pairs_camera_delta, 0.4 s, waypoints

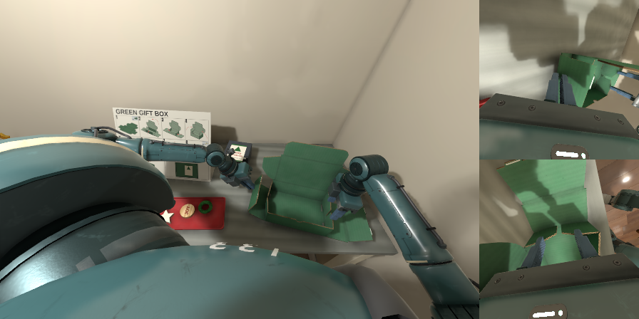R 322 167 551, -1 70 71, -26 68 -68, 57. L 44 105 634, 59 58 56, 78 -23 -59, 5. Base. Head 36 45. Camera 1365, 0 -71 -71

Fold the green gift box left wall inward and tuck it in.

R: position x=-2 y=+6 z=+3 rotation rx=-0.1 ry=-0.1 rz=+0.3 grip=-1 | L: position x=+20 y=-11 z=-25 rotation rx=+14.3 ry=-10.2 rz=+3.9 grip=+45 | base forward=+0 left=+0 turn_left=+0.0 | head pan=-0.6 tilt=-0.2
